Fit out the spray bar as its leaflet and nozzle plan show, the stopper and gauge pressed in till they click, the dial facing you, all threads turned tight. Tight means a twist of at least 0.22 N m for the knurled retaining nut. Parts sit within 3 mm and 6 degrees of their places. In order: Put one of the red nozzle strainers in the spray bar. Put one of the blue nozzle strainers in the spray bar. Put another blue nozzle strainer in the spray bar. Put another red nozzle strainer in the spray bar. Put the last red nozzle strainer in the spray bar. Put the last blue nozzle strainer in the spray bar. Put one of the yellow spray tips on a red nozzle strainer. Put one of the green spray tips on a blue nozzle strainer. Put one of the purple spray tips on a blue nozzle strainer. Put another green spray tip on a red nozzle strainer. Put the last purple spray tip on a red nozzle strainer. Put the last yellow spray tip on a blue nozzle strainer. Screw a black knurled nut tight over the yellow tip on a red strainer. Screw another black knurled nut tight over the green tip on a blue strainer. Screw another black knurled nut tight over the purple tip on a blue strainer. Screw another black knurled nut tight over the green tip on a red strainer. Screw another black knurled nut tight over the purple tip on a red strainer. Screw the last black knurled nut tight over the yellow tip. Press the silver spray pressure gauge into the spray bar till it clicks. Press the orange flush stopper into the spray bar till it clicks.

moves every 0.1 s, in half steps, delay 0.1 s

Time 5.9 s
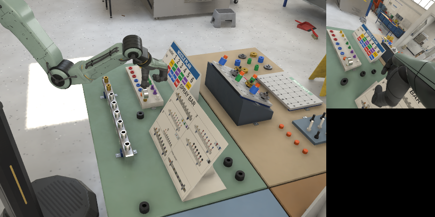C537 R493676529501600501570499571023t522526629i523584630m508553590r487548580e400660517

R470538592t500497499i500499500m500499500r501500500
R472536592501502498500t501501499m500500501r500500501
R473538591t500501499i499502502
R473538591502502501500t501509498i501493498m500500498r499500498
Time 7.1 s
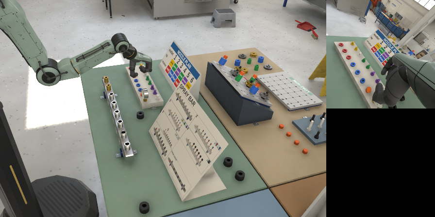C537 R475702590502600502574498567018t522531628i523583630m508552590r486548580e378669536

R472540592503502499500
R473538591
R474540589503502499500
R476542590
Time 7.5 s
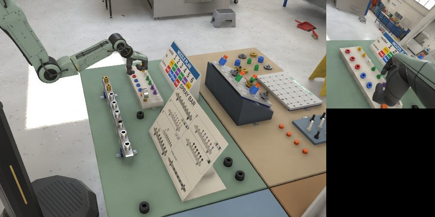C537 R469711610502600502575497566018t522531628i523583630m508552590r486548580e376668542

R477544586503502499500
R479546576
R484542554
R491534533
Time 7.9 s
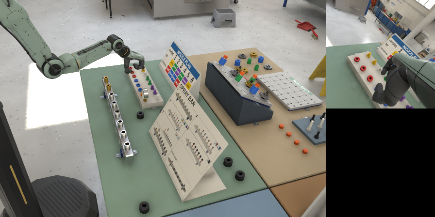C537 R464721629502600502576497565018t522531628i523583630m508552590r486548580e377667548

R496522514501502498500
R500512504
hold
R500502500
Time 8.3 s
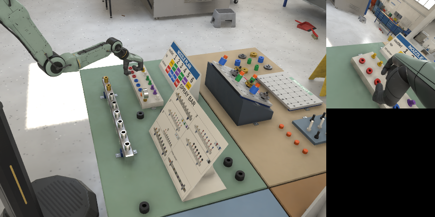C537 R463726633503600502576496565018t522531628i523583630m508552590r486548580e378666551

hold
hold
hold
R505506498
